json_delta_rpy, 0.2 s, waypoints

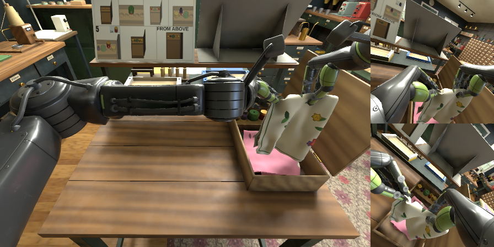R 488 -308 312, 1 0 -100, 100 6 1, 0, tips 15 31 123, 21 46 124, 8 46 125, -13 47 122, -28 49 109. L 483 -215 314, 14 -86 -49, -99 -13 -6, 0, tips 13 -39 125, 22 -51 126, 5 -48 125, -12 -47 122, -27 -49 109. Base. Head 0 40. Camera 108 9 542, 76 0 -65, 0 -100 1

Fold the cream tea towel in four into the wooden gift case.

{"right": {"position": {"x": -10.0, "y": -30.0, "z": -20.0}, "rotation": {"roll": 0.0, "pitch": 0.1, "yaw": -0.6}, "thumb": {"thumb_x": 3.2, "thumb_y": 26.7, "thumb_z": -10.2}, "index": {"index_x": -2.3, "index_y": -14.0, "index_z": -7.6}, "middle": {"middle_x": -2.3, "middle_y": -8.1, "middle_z": -4.6}, "ring": {"ring_x": 0.1, "ring_y": -0.3, "ring_z": -0.1}, "little": {"little_x": 0.1, "little_y": 0.0, "little_z": 0.0}}, "left": {"position": {"x": -10.0, "y": -30.0, "z": -20.0}, "rotation": {"roll": 4.2, "pitch": -2.0, "yaw": -2.6}, "thumb": {"thumb_x": 5.9, "thumb_y": -34.5, "thumb_z": -16.4}, "index": {"index_x": -3.0, "index_y": 19.4, "index_z": -8.8}, "middle": {"middle_x": 0.2, "middle_y": 8.4, "middle_z": -4.5}, "ring": {"ring_x": 0.0, "ring_y": -0.5, "ring_z": 0.0}, "little": {"little_x": 0.1, "little_y": 0.0, "little_z": 0.0}}, "base": {"forward": 0.0, "left": -0.2, "turn_left": 0.0}, "head": {"pan": 0.0, "tilt": 0.8}}
